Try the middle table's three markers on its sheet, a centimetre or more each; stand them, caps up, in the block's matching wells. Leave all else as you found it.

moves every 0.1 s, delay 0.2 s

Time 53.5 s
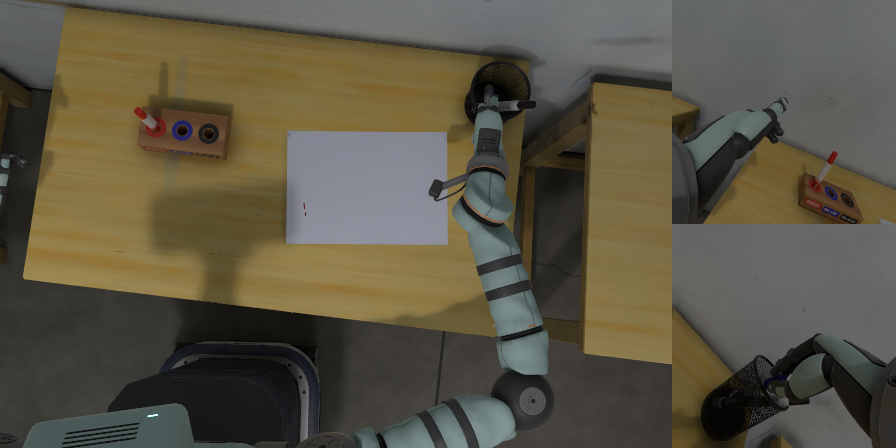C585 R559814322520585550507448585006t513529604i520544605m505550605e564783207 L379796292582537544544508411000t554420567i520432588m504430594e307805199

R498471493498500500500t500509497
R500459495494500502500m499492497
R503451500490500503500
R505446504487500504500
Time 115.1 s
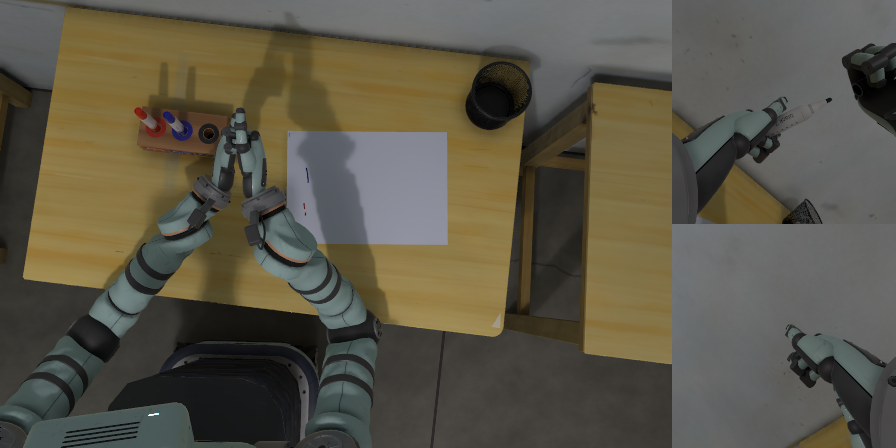C585 R451761303412484544546491589000t545584566i520540548m504538546e504831230 L471793307595478521523504403000t554419566i519465550m504463546e389836226

hold
hold
hold
hold
hold
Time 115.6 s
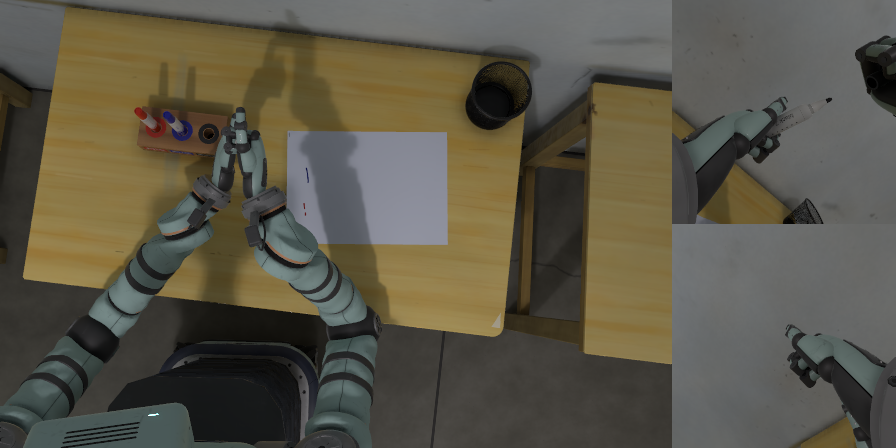C585 R451759303412484544546491589000t545584566i520540548m504538546e504830231 L471793307595478521523504403000t554419566i519465550m504463546e389836226

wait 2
L494502503502501508500
L488507508504502517500e462485529
L486511511506503525500e449472539
L487512510508503533500i500498498m500498498
L493510505509504538500
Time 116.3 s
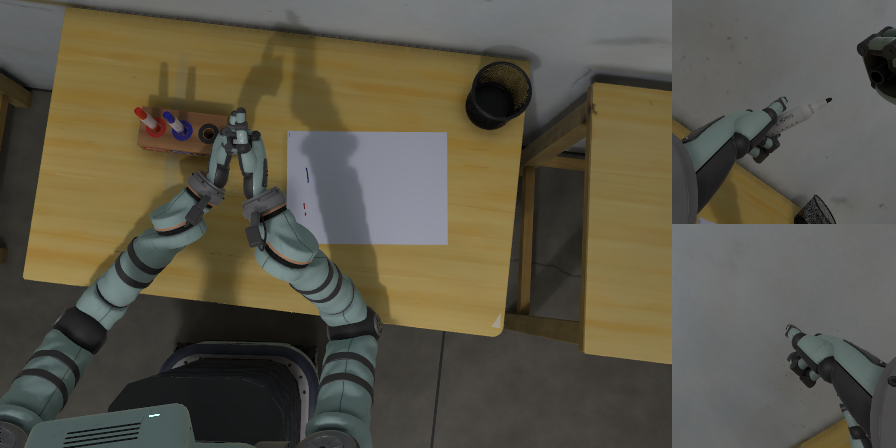C585 R451759303412484544546491589000t545584566i520540548m504538546e503830231 L469796308597489520521510403000t554419566i519465550m504463546e381833232

L501508500510504540500
L506507498510504541500
L508507496510505541500i500497497e499439532
L509507495511505541500m500497497e509442526
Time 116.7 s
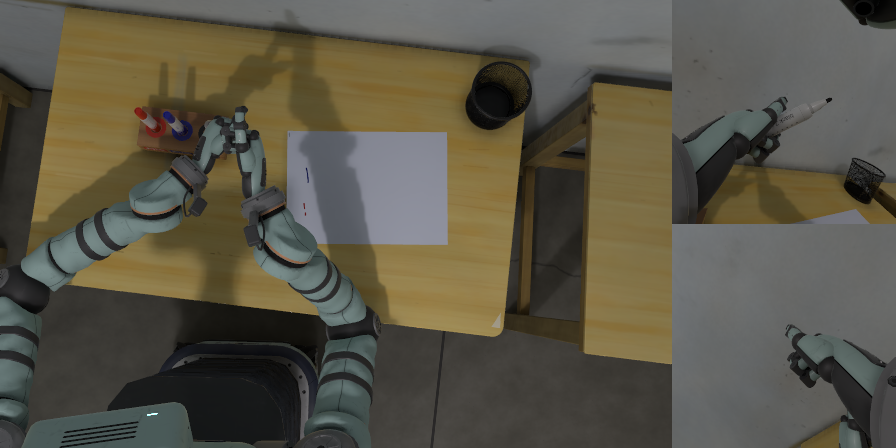C585 R451759303412484544546491589000t545584566i520540548m504538546e504830231 L466803311591538517505531405000t554419566i519465550m504463546e364814249

L511507494512506540500m500496497
L514508491515509538500i501496497m500495497
R500498498 L516509489519513535500
L517510488521517532500i500497497m500496497
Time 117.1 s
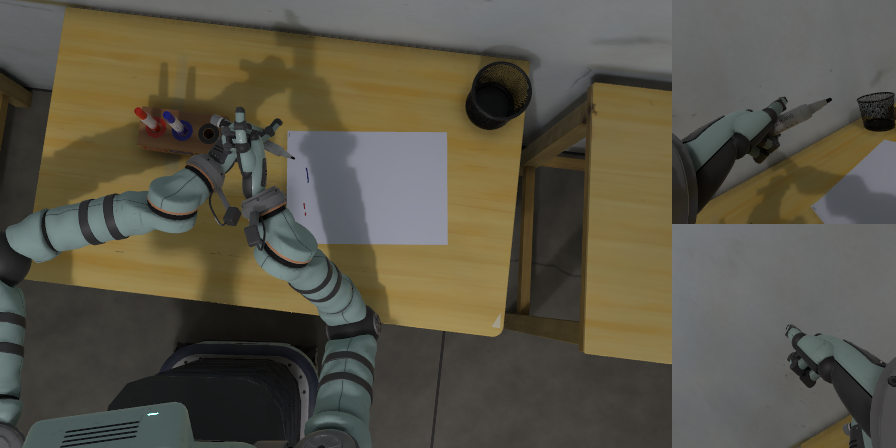C585 R451759303412484544546491589000t545584566i520540548m504538546e503830231 L469808310554581523475541412000t554419566i519465550m504463546e368790260

L518511487521518530500m500497497e524478503
L518512486521519530500e526479502
L517513486521519529500e527483500
L516520487520518528500e527491498
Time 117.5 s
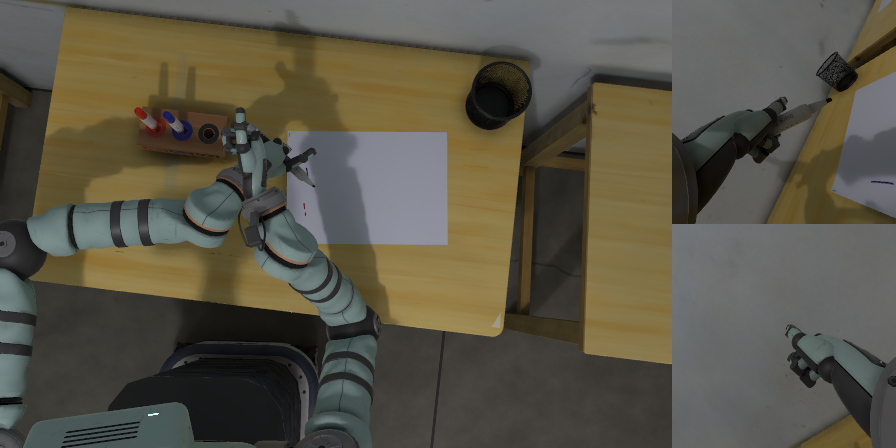C585 R451759303412484544546491589000t545584566i520540548m504538546e503830231 L475814306518589542436543437000t554419566i519465549m504463546e378780262

L514527488518516525500e527498496
L510530491513511517500e521508496
L505529493507506509500e514514496
L502526495504504505500
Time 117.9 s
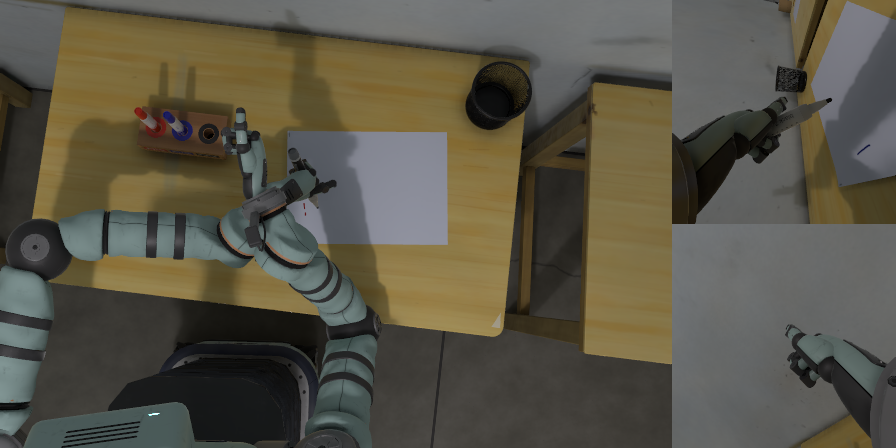C585 R451759303412484544546491589000t545584566i520540548m504538546e503830231 L482825301496573568407522472000t554419566i519465549m504463546e392776261

L502519497503503504500
L500511497
L500502498
hold
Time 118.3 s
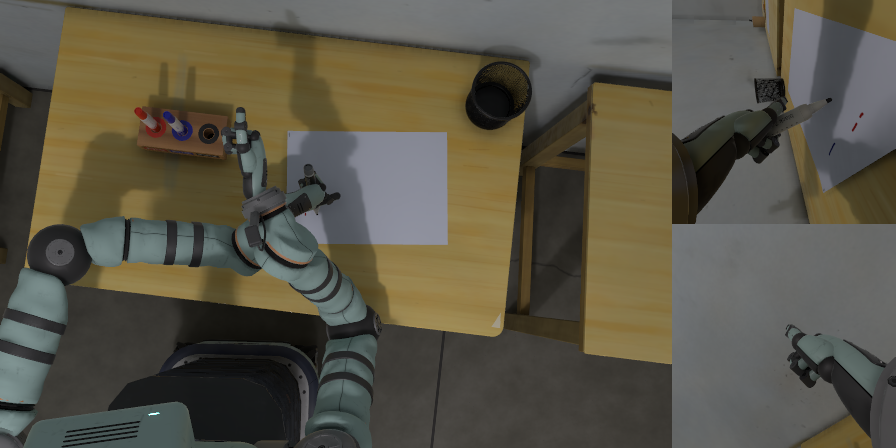C585 R451759303412484544546491589000t545584566i520540548m504538546e503830231 L483835300494568573404516478000t554419566i519465549m504463546e394781260

L499498499
hold
L499500499
L499502499
L499503499
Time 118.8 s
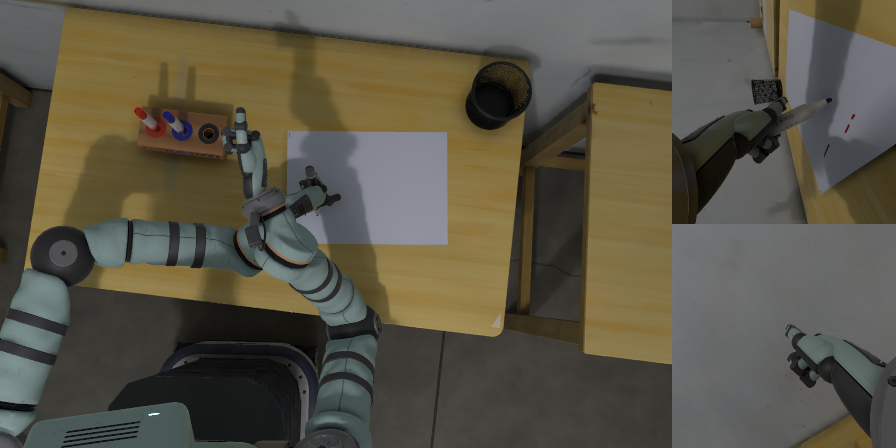C585 R451759303412484544546491589000t545584566i520540548m504538546e503830231 L484836300494568573404515478000t554419566i519465549m504463546e395781260

L499503499
L499503499
L499503499
L499503499
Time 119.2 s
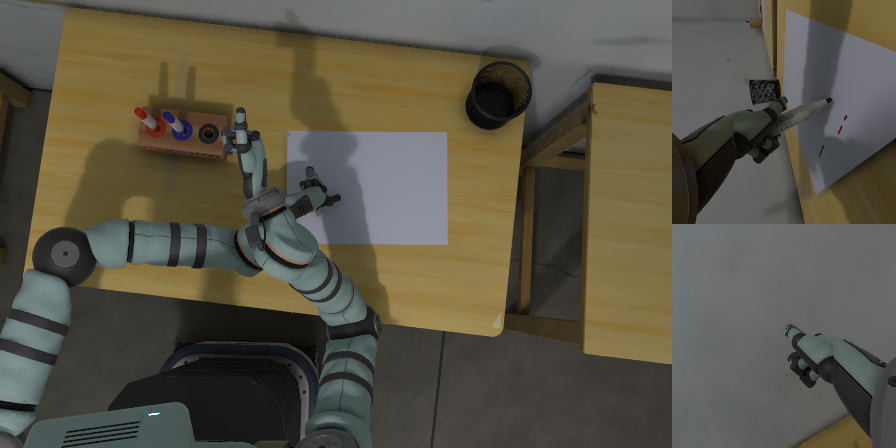C585 R451759303412484544546491589000t545584566i520540548m504538546e503830231 L484838300494568573404515478000t554419566i519465549m504463546e395783260

L499498499
hold
hold
Lm501496498
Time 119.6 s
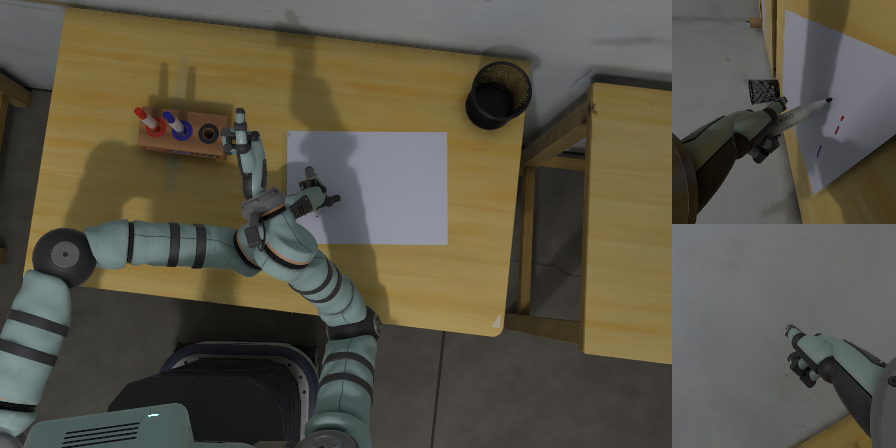C585 R451759303412484544546491589000t545584566i520540548m504538546e503830231 L483838300495569572404515478000t554419566i518465549m504463546e395783259

hold
hold
L499499502
L498499506m500497497
L497498509
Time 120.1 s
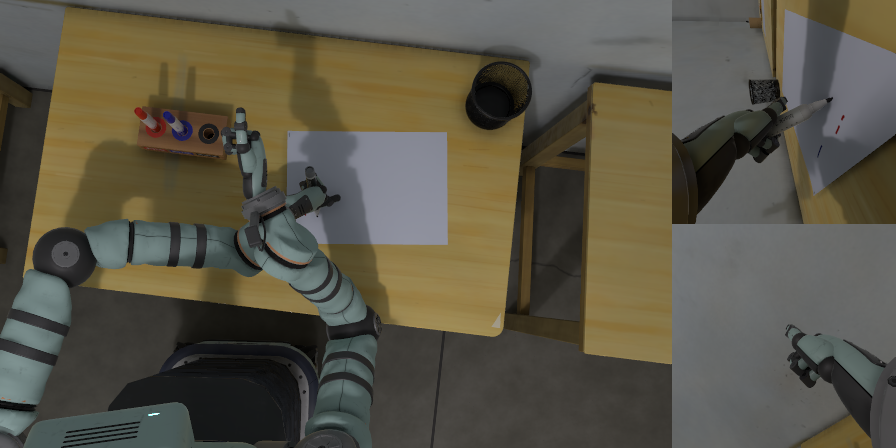C585 R451759303412484544546491589000t545584566i520540548m504538546e503830231 L484838300494568573404515478000t554419566i518465549m504462546e395783259

L497498510
L497499510
L498498509
L498494506
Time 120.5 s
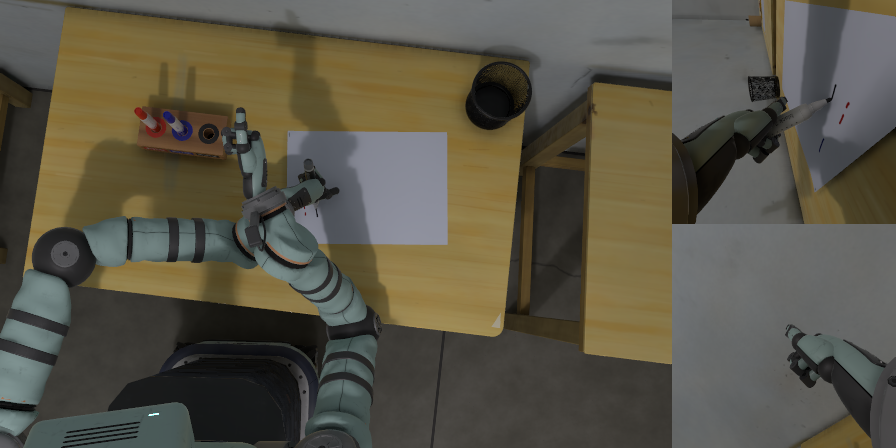C585 R451759303412484544546491589000t545584566i520540548m504538546e503830231 L483838304494568573404515478000t554419566i518465549m504463546e394783260

L499490503
L499492501
hold
hold
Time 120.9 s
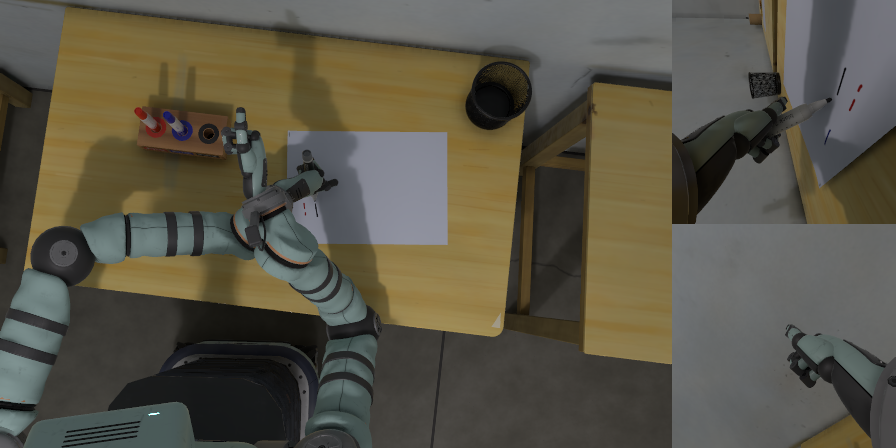C585 R451759303412484544546491589000t545584566i520540548m504538546e503830231 L482837307494568573404515478000t554419566i518465549m504463546e394782260

L497489500499499498500
L495478502497498496500e493487503
L491466505494495492500e488481505
L487459507490491486500e481482505
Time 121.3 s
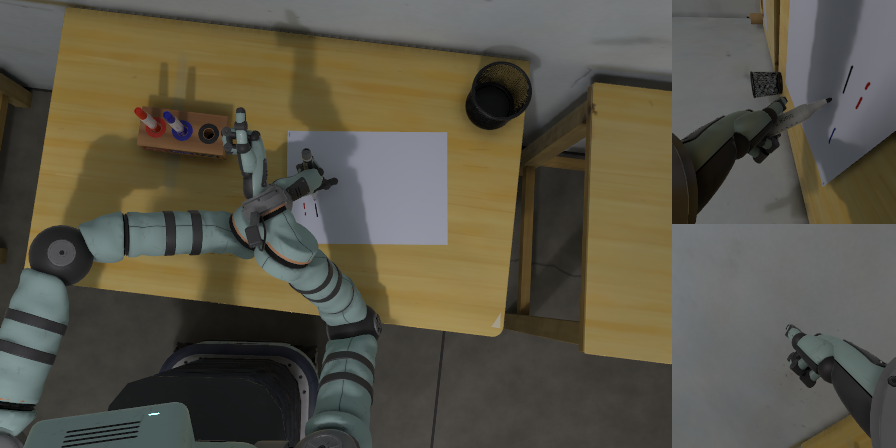C585 R451759303412484544546491589000t545584566i520540548m504538546e503830231 L482835308495569572404516478000t554419566i518465549m504463546e393781260

L482463509484486478500e474492505
L479471511480482473500m500498498
L478480511478481470500m500497498
L478484510478481469500
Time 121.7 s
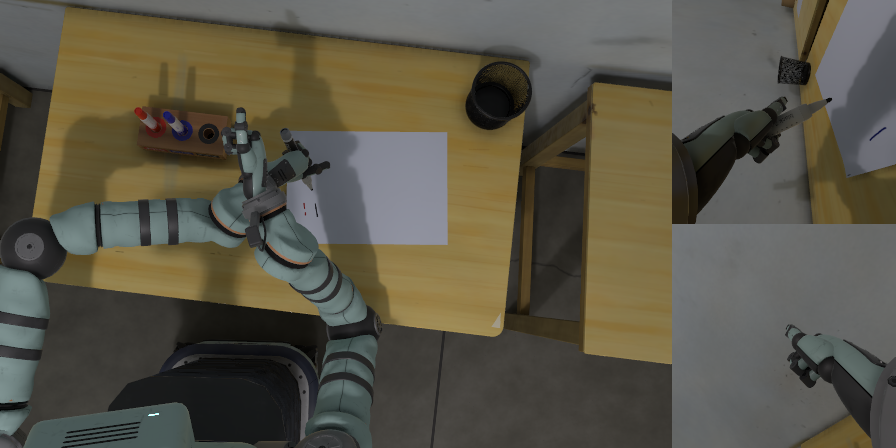C585 R451759303412484544546491589000t545584566i520540548m504538546e503830231 L477820310502580560413531461000t554419566i518465549m504463546e385774262

L478486509478481469500
L480487508479482469500i501496497m500495497e476519496
L483487505480485467500
L487486501482489464500
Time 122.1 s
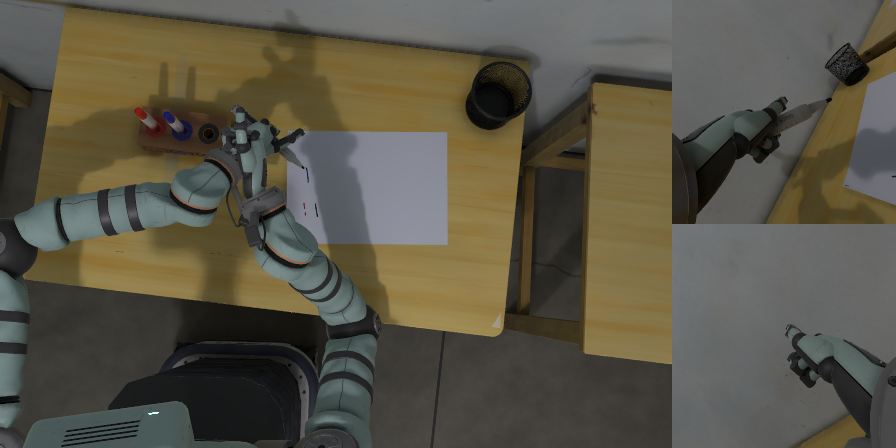C585 R451759303412484544546491589000t545584566i520540548m504538546e503830231 L469813315528590534448544427000t554419566i518465549m504463546e372781262

L492485497486492461500
L497486494489495460500
L500487492490496459500
L501486491491496458500e511560470
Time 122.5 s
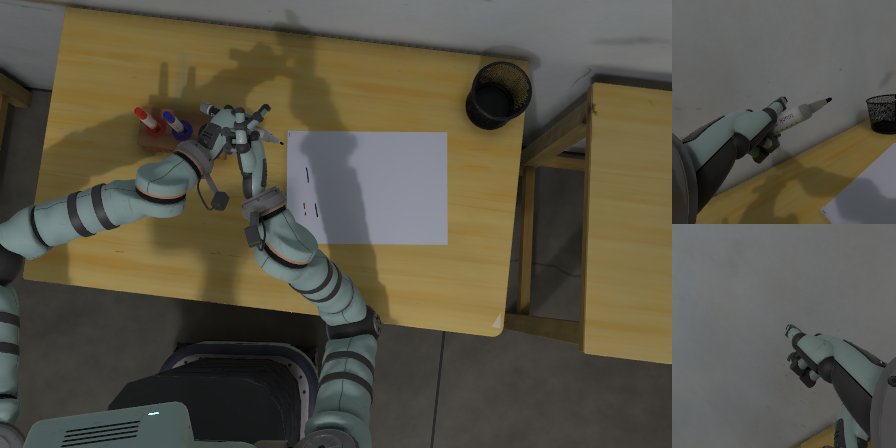C585 R451759303412484544546491589000t545584566i520540548m504538546e503830231 L464807315568571519486538409000t554419566i519465549m504462546e362794258

L503485490491496458500
L508484488491496459500
L515481484491496462500
L520478481493496468500
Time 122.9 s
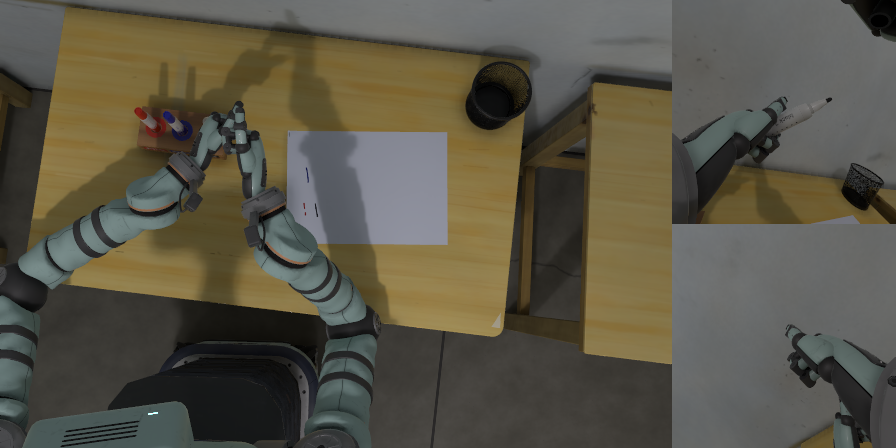C585 R451759303412484544546491589000t545584566i520540548m504538546e503830231 L465799312596521516511523403000t554419566i519465549m504462546e366819246

L516478484496497479500
L510480490498499490500e523502490
L505484494e506495503
L502486496i500497498m500497498e501495507
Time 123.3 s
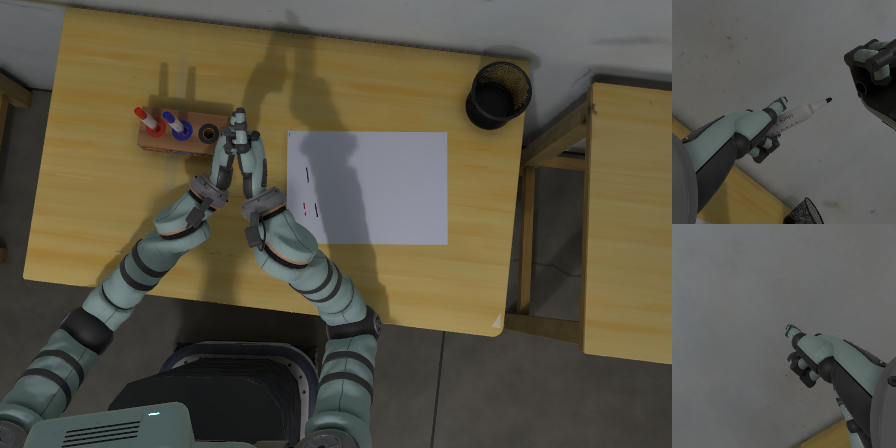C585 R451759303412484544546491589000t545584566i520540548m504538546e503830231 L471789306595479521522504403000t554419566i519465549m504462546e388834229

L501485496e501495507
L502483496e502495507
L502483496e503494506
R499499499 L501485496e502495505
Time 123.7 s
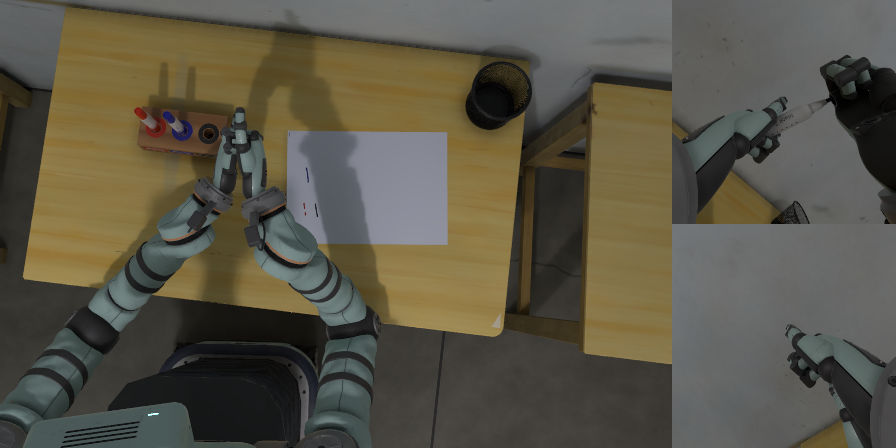C585 R451759303412484544546491589000t545584566i520540548m504538546e503830231 L473783304595476521523502403000t554419566i519465550m504463546e390833231

R499501499 L500488497e502496504
R499503499 L500492498500500499500e501497504
R499504500 L501491497e499496505
R499505500 L501490497e497494507
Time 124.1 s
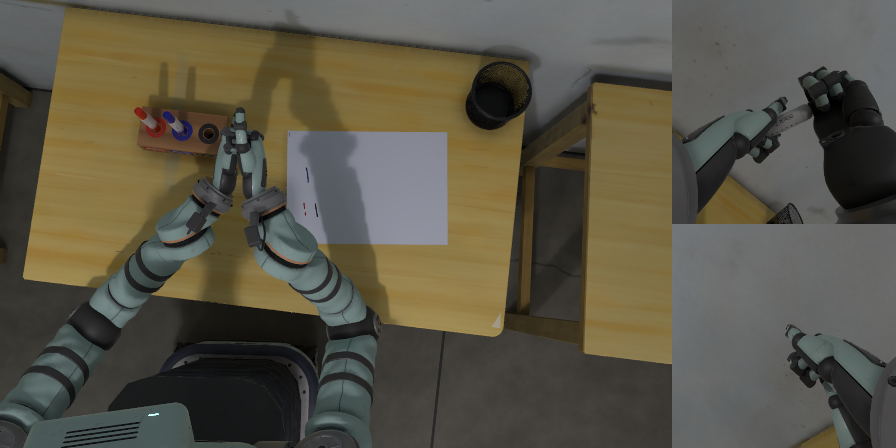C585 R451759303412484544546491589000t545584566i520540548m504539546e503830231 L474778303595476521523502403000t554419566i519465550m504463546e391831232

R499506500t502499500 Le496494509
Rt504499500 L501491497
Rt506498501 Li501496497m501495497
R500505501t506497501
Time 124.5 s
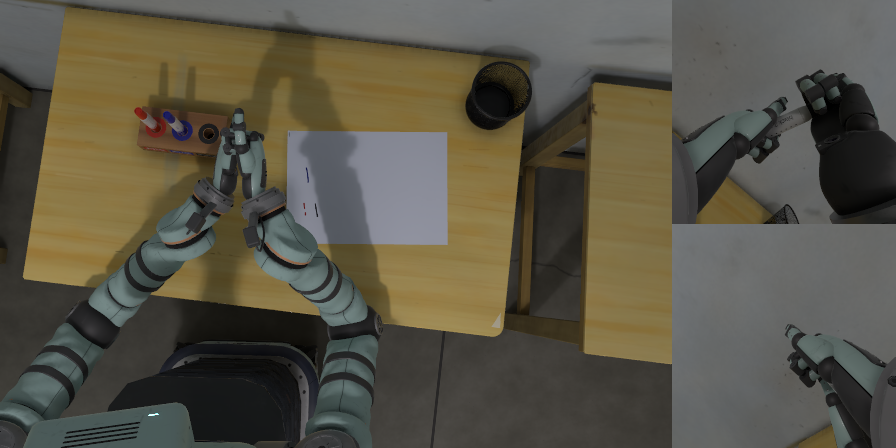C585 R451759303411486544546490588000t546584566i520540548m504539546e504830231 L474777303594474521523502403000t554420566i518465549m504463546e391830233

hold
hold
R500502500 L500495498i501498497m500498498
R500499499 L499498499i500498514m500501515
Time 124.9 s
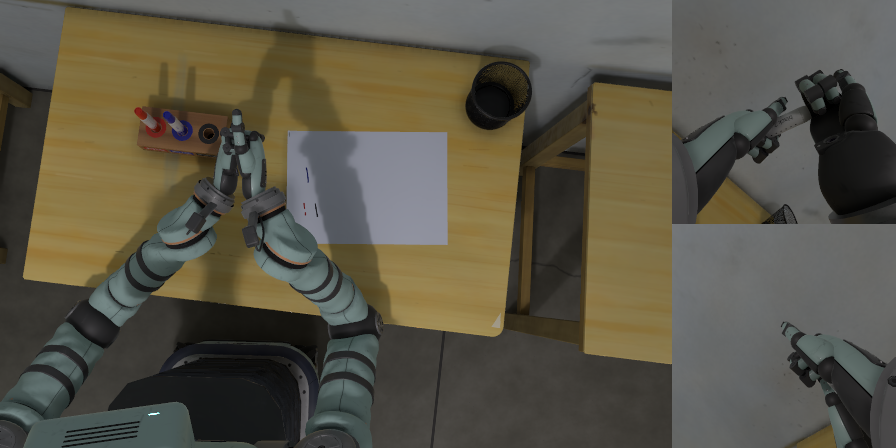C585 R451760303411487544546490588000t553581567i520540548m504539546e504830232 L474777303594473521522502403000t554420566i518465549m504462546e391830233

R500497499t498501500 L499500500i500484532m500489536
R501497499t495503499 L499501500500499503500i501471535m500466545
R500497498t494503499 Li501467525m500462533
Li501481510m500475513
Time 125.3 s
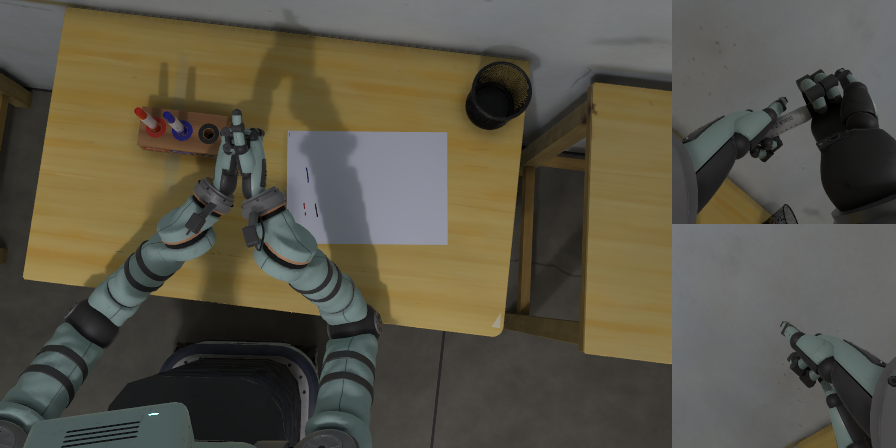C585 R451759303411486544546491588000t553580567i520540548m504539546e504830232 L474777303594474521522502403000t554420567i518464564m504464561e390830233

Rt496501499 Li500490502m500491502
L498499499i500497500
Rt498501500 L491501497e488501502
L481503495
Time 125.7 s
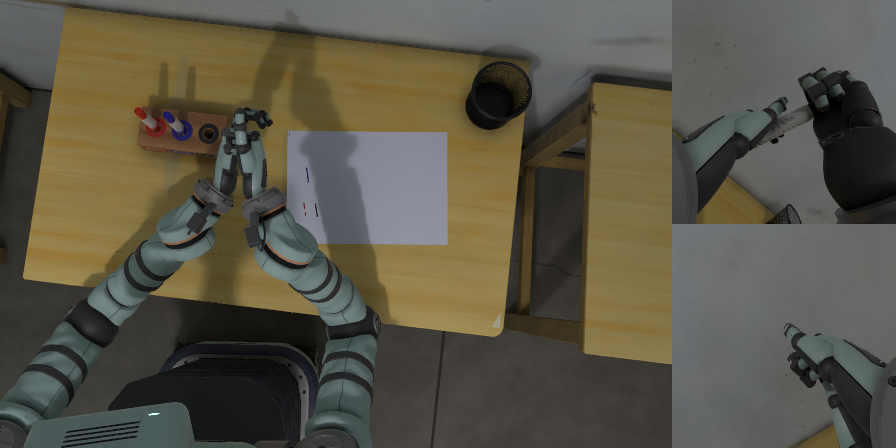C585 R451759303412484544546491589000t547583566i520540548m504538546e503830231 L474778303595476522523503403000t554420567i519434588m504430594e390830233

R499498499 L469505493500500501500
L459508492500499502500
L450509491499498505500e450505494
R499499500 L444508491498497509500e441499495
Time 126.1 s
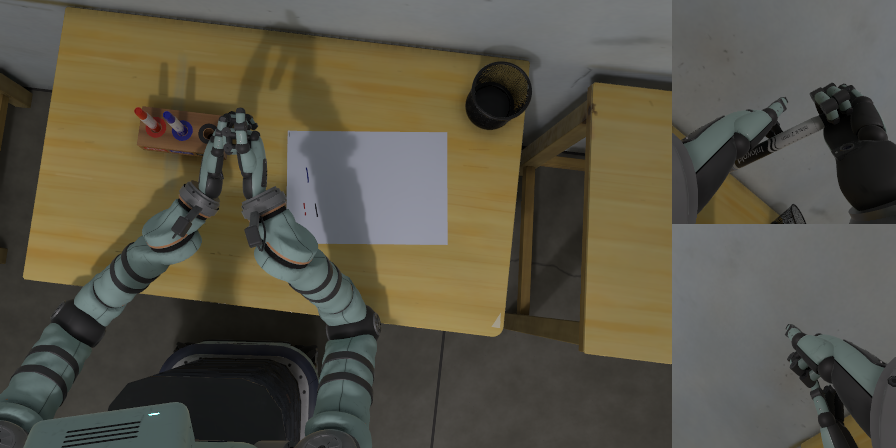C585 R451759303412484544546491589000t546584566i520540548m504538546e503830231 L466780302595477522523502403000t554420567i519432588m504430594e382832233

R496505505497500501500 L440508491497496511500e438493494
R493512512494500503500 L440508491497495512500e437488491
R489521521490500504500e493499502 L440508492497494513500e438483487
R485528529486501505500e495496505 L440507492496494513500
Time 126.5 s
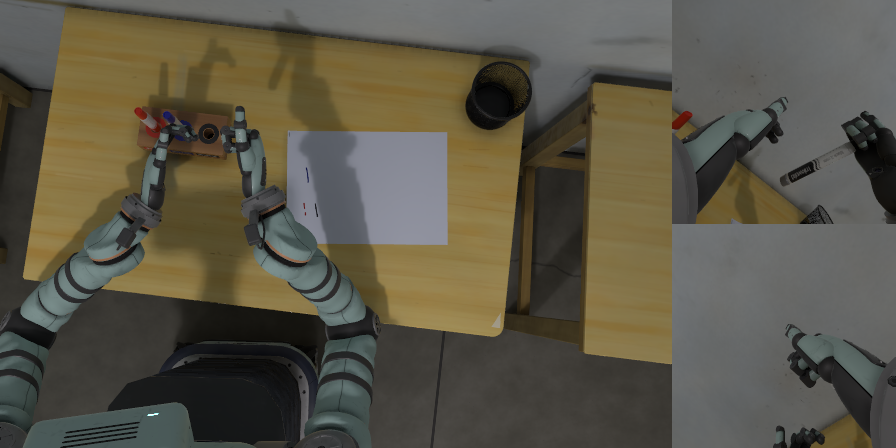C585 R450760304412484544546493589000t546584566i520540548m504538546e503830231 L442785299596489527528503404000t554420567i519432588m504430594e358833230

R483535535483501507500e496492509 L440508492496495513500
R482539538481501508500e494491511 L440508492497495514500
R483539536483501507500e496489512 L440507492497494514500
R486537530485500505500e495491509 L442507491497494513500
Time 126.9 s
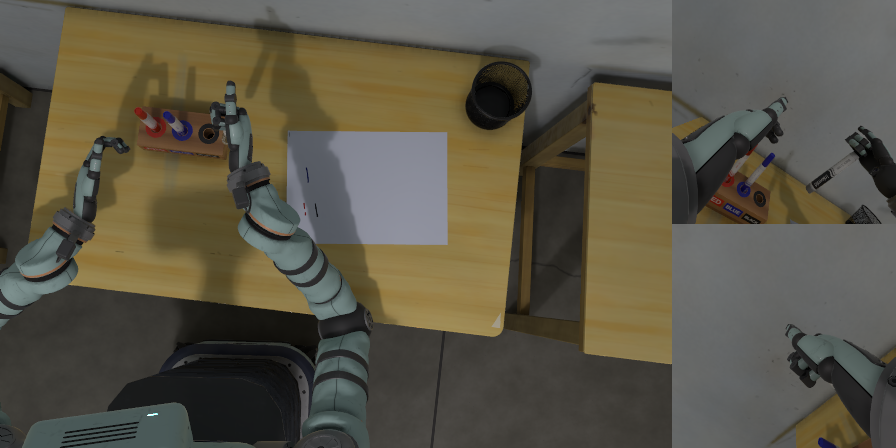C585 R444772317413485547545515588000t546584566i520540548m504538546e500829233 L416789296593509535535503406000t554420567i519432588m504430594e331824222

R492534520489500504500e493497503 L447506492497495512500
R495531512493501503500e495502499 L454506493497496511500
R497527507496501501500e501502498 L465504495498497508500
R499521504498500500500e503501498 L476502497499497505500
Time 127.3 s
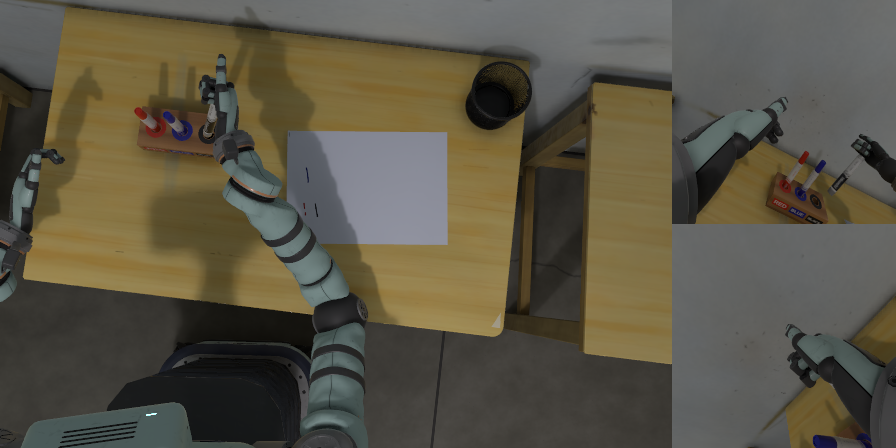C585 R438791331415488551543538582000t546584566i520540548m504538546e497827236 L388794293586530542542507410000t554420567i519432588m504430594e307803203

R501511501e502501499 L488500498499498503500
hold
R501499499
hold
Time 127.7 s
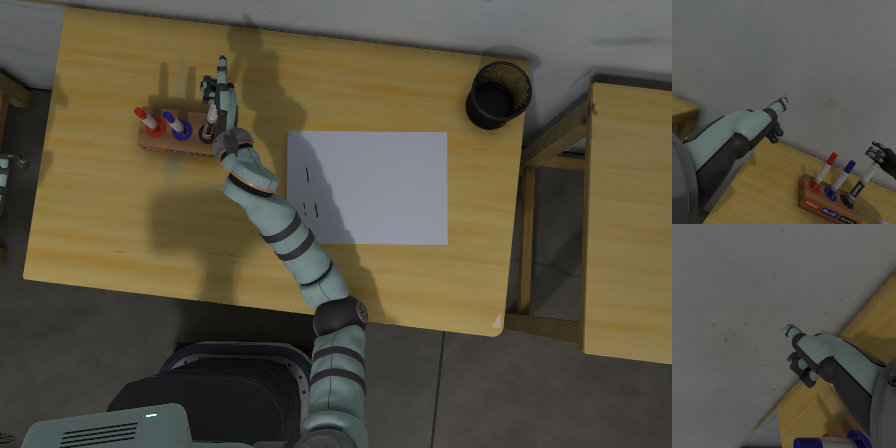C585 R437799333415489551543541581000t546584566i520540548m504538546e498828235 L379796292582536544544508411000t554420567i519432588m504430594e303797199

hold
hold
R502498499
R503498499 L501499499
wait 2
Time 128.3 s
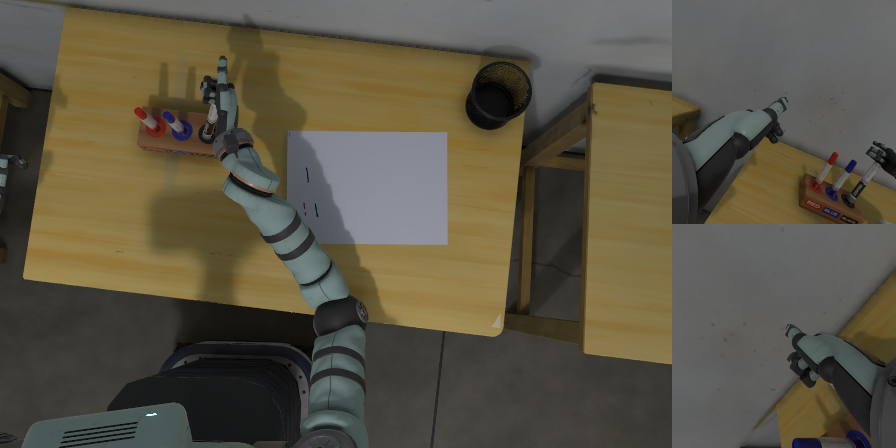C585 R437799333415489551543541580000t546584566i520540548m504538546e498828235 L379796292582537544544508411000t554420567i519432588m504430594e303797199

L501498499
hold
R501500499500500501500
R501502499500501502500
R502504500
R503503502
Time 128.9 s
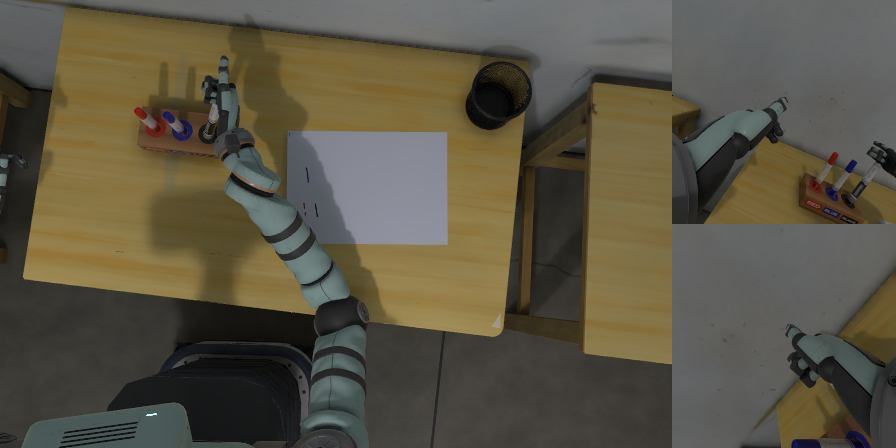C585 R437799333415489551543541580000t546584566i520540548m504538546e498828235 L379796292582537544544508411000t554420567i519432588m504430594e303797199

R503501502501500499500
R502499500503501497500
R497498495506501494500
R490497489509501490500
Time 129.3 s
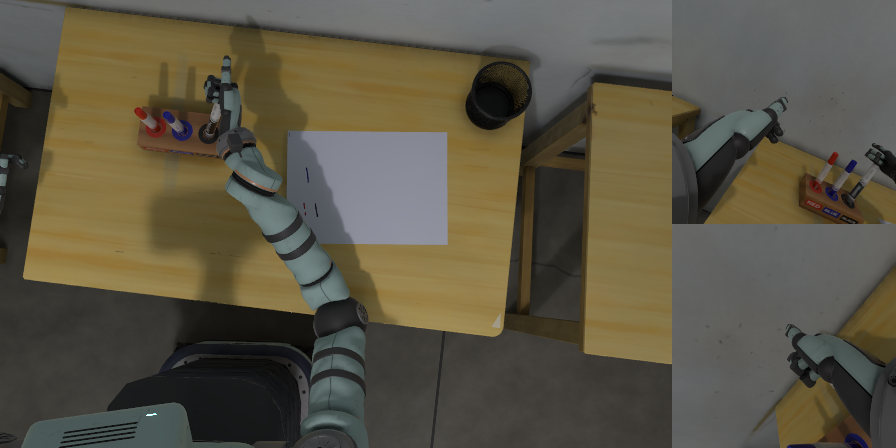C585 R438801334415488552543541580000t546584566i520540548m504538546e498828234 L379796292582537544544508411000t554420567i519432588m504430594e303797199

R485499485511502487500
R481502482512501486500
R481505482511501487500
R483509483511500488500e494508490
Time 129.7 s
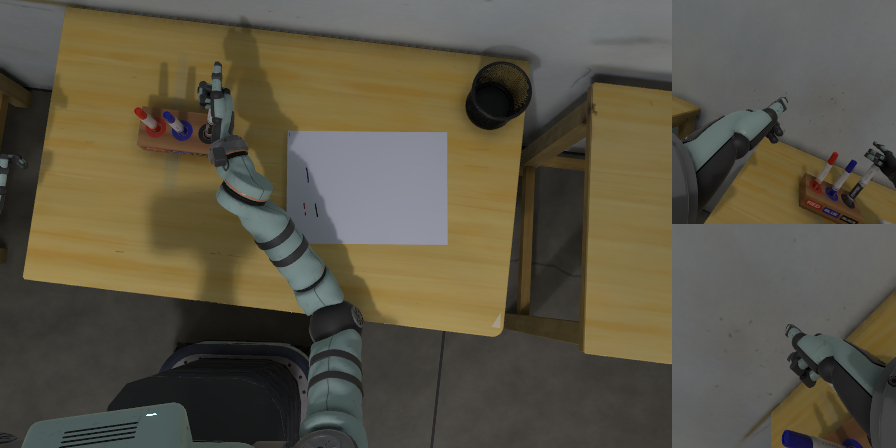C585 R434801330415494553550524583000t546584566i520540548m504538545e495831232 L379796292582537544544508411000t554420567i519432588m504430594e303797199

R488510487508500492500e498506492
R495511493504500497500e499504494
R500510498e499503496
R502508500
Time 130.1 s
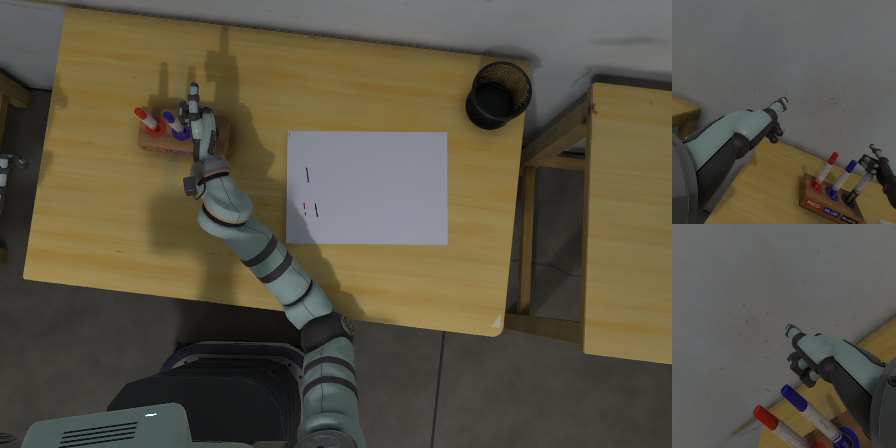C585 R426806324415501553553503585000t546584566i520540548m504538545e492835227 L379796292582537544544508411000t554420567i519432588m504430594e303797199

R501505499
R501502499
R501500499
hold
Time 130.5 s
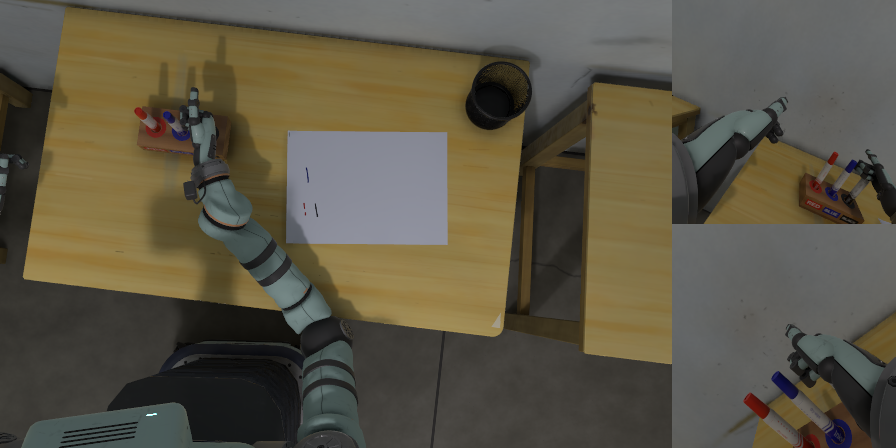C585 R426810323415500553553501585000t546584566i520540548m504538545e492836225 L379796292582537544544508411000t554420567i519432588m504430594e303797199

hold
Rt501500500i500502497m500503496
Rt503499500i499500507m500500509
Rt504498501i499505520m500506525
Rt504498501i499508523m500510530
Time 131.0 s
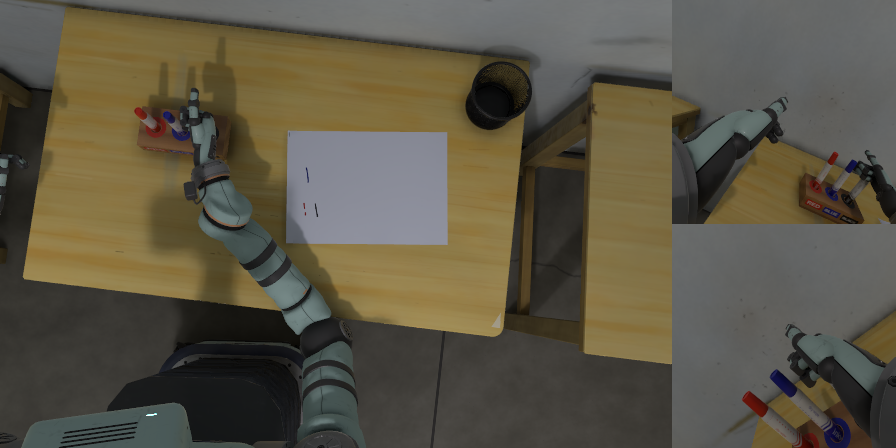C585 R426810323415500553553501585000t546584566i520539547m504538545e492836225 L379796292582537544544508411000t554420567i519432588m504430594e303797199

Rt506497501i500510519m500514522
Ri500508510m500509512
Rm500504505
Rm500501502
